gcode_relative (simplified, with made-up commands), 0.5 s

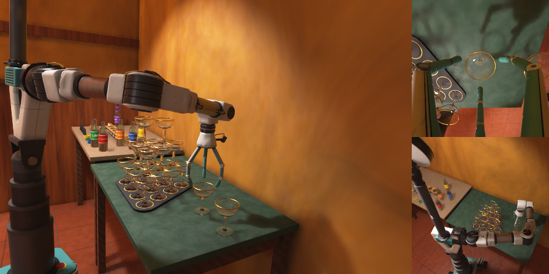R 481 -520 135, 0 0 -100, -73 -68 0, 104, tips 0 -58 199, 50 29 199, -50 29 199. Base. Camera -309 -1207 534, 74 65 -20, 67 -74 7

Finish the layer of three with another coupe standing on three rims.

G91 G1 X0.3 Y-0.1 Z-18.2 A0.0 B0.0 C0.0 S82.2
M100 (thumb) 0.0 12.6 0.0
M100 (index) -11.3 -5.9 0.0
M100 (middle) 11.5 -6.3 0.0
